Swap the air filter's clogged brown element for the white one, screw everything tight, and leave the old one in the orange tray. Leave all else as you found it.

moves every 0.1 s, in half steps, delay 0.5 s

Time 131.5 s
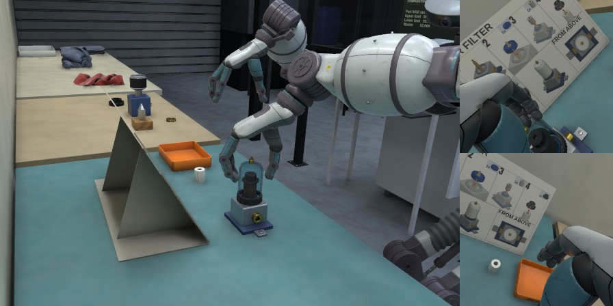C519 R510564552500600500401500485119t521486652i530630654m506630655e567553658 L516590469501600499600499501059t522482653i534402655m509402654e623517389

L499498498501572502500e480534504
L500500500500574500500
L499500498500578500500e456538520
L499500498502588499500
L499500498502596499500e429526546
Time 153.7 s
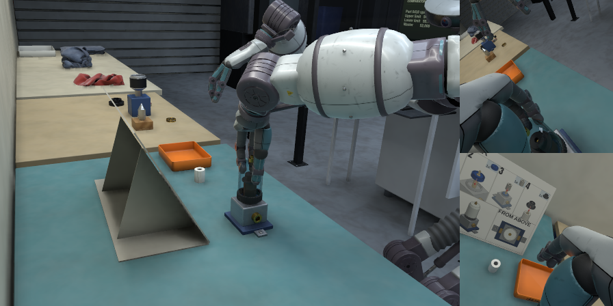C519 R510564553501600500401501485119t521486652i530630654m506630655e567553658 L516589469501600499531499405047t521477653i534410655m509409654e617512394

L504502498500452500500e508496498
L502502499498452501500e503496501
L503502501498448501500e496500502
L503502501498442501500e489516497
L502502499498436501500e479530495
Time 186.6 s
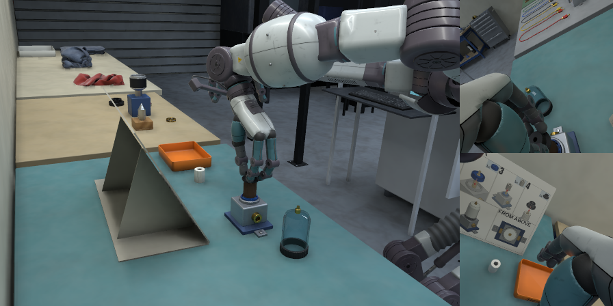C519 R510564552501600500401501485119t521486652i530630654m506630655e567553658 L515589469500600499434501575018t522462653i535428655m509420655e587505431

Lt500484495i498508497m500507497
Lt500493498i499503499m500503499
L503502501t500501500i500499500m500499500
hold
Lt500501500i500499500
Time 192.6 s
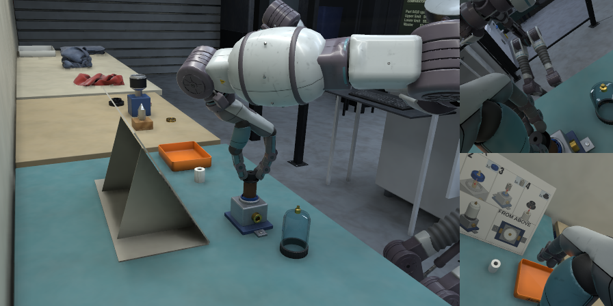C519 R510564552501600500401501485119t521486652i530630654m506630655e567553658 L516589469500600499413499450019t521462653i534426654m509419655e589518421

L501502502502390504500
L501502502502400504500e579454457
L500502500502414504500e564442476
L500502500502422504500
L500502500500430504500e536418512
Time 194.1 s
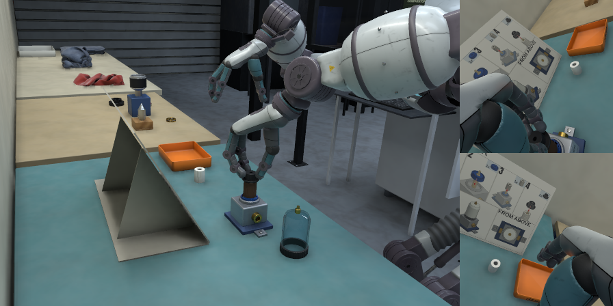C519 R510564553501600500401501485119t521486652i530630654m506630655e567553658 L516588469500600501594501466016t521461652i534426654m508423654e628494396

L498502496499390498500e412582527
L498502496497386499500
L499502498497384499500
L499502498498384496500e412488594
L501502497500384496500e421488593
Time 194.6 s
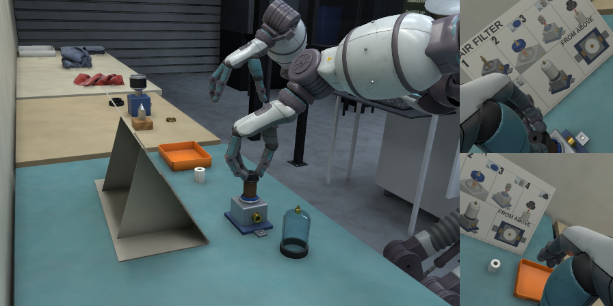C519 R510564553500600500401500485119t521486652i530630654m506630655e567553658 L516588470500600501597500526015t521460652i534427654m508423654e622500396

L501502497499384494500e430492588
L503502496497386495500e442484586
L503504496498394496500e454474582
L504502498499420498500e472474561
L504502498501444497500
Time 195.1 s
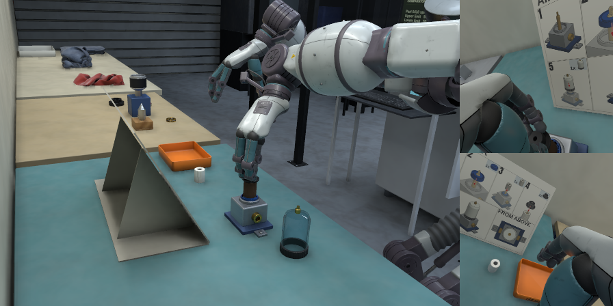C519 R510564553501600500401501485119t521486652i530630654m506630655e567553658 L515588469498600501532499595015t521461653i534427654m508423654e602510409

L504502498501456497500
L503504501501460497500e490478535
L503504501501460497500t501482495e500424571
L503502501502470499500e504418573
L503502501502484499500
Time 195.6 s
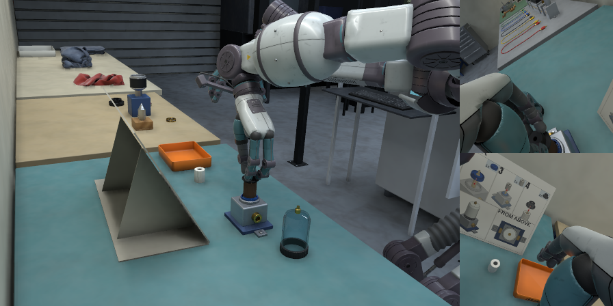C519 R509564553501600500401501485119t521486652i530630654m506630655e567553658 L515588469499600499450500587015t521461653i533427654m508424654e589505428

hold
hold
hold
Lt501487497i499505499m500503499
Lt500496499i500502499m500501499
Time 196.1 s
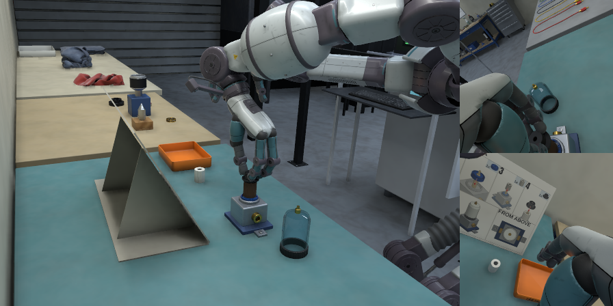C519 R510564553501600500401501485119t521486652i530630654m506630655e567553658 L515588469500600499425500567015t521461653i534427654m508424654e587495440

Lt500501500i500499500m500499500
L503502501
Li500498500m500499500
Lt500500499m500498500
Lt500502499i500496500m500496500
Lt500505500i500491500m500495500
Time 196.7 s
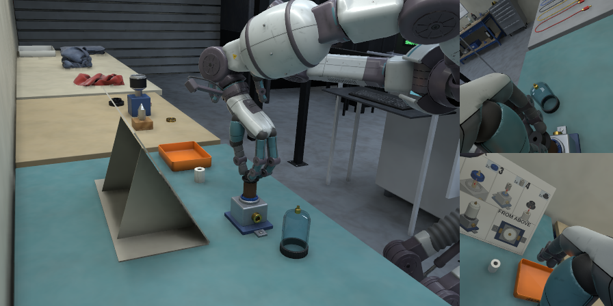C519 R510564553501600500401501485119t521486652i530630654m506630655e567553658 L515588469500600499425501566016t521462653i534428654m508423654e587494441

Lt500505501i500491501m500495501
Lt501502501i500495501m501497501
L500500500500510500500
L500500500500546500500
L501500502500586500500t500499500e524494460
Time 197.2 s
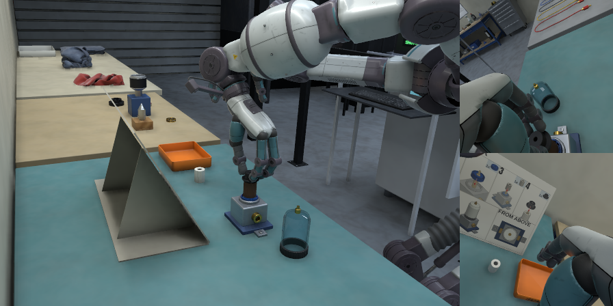C519 R510564552501600500401501485119t521486652i530630654m506630655e567553658 L515588469500600500425500566023t521465652i534424654m508420654e587494441

L501498502500608500500e532514425
L501500502501612502500e538536402
L500500500501612502500e545548391
L500502500501614502500e554554386
L501498502499614503500e562560384
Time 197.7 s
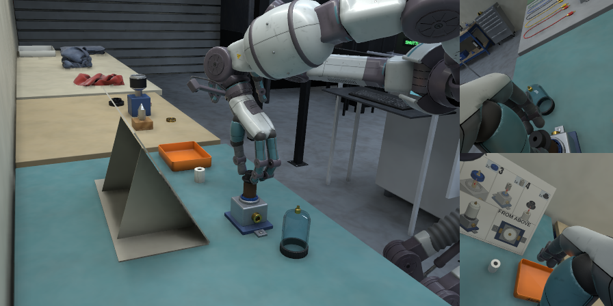C519 R509564552501600500401501485119t521486652i530630654m506630655e567553658 L515589469501600500439500580032t521468653i534417655m509416655e588493440

L503500501502612504500e570574382
L504500500502612504500
L503502496501612502500
L502498499501610502500e583542418
L502500499503604501500
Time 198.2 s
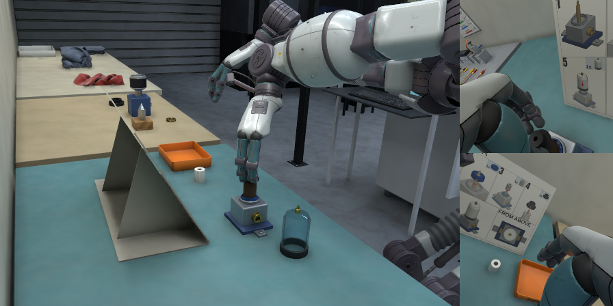C519 R509564552501600500401501485119t521486652i530630654m506630655e567553658 L515589469502600500531500595031t521468653i534417655m509416655e598501418

L502498499505596502500e569536442
L502500499505588502500
L501498497504582503500
L499500498503576501500e524528478
L499500498503574501500
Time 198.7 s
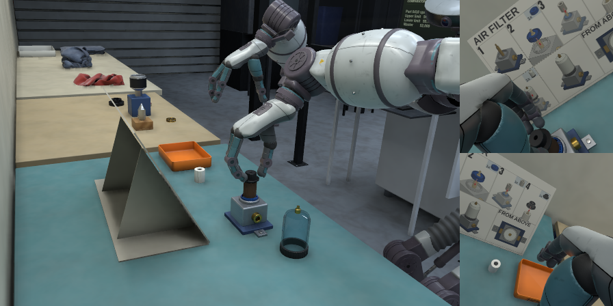C519 R510564552501600500401500485119t521486652i530630654m506630655e567553658 L516589469501600498595499530031t521468653i534417655m509416655e616515394

L497498499502574499500e494540494
Re500504500 L499500498502574499500e485560497
L499502498504576498500
L499502498504580498500t500497500i500503500m500502500
L499500498501586497500t500494500i500505500m500505500e447532529
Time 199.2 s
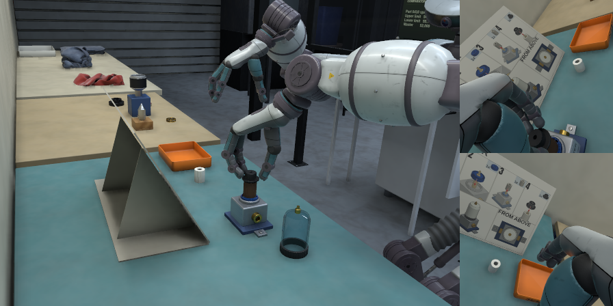C519 R510564552500600500401500485119t521486652i530630654m506630655e567553658 L516588469500600499591499459031t521468653i534417655m509416655e627522385

L499500498501590497500i500506500m500502500
L498500501502568499500t500495500i500506500m500499500
L498504501501534497500t500495500i500506500
L500500500499508498500t500500499i500506500
Lt500495498i499503499m500503499
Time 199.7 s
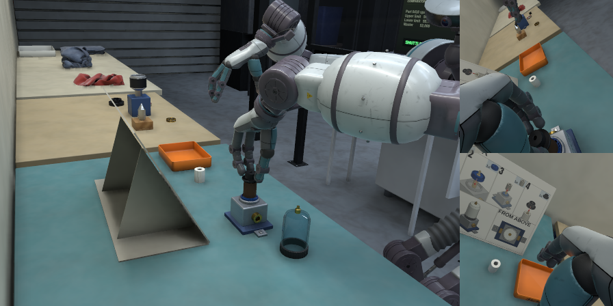C519 R510564552501600500401501485119t521486652i530630654m506630655e567553658 L516588469499600499554500416030t521467653i534417655m509416655e623534385

L500502500500474500500t501488496i499505497m499507498e518486488
L498502501500440500500t501486496i499505497
L500500500500416500500t501491498i499504499m500502500
Re499500498 L501500502501416502500t501490498i498507498e553468471
L499500503501422502500t501488497i498508497m500503499
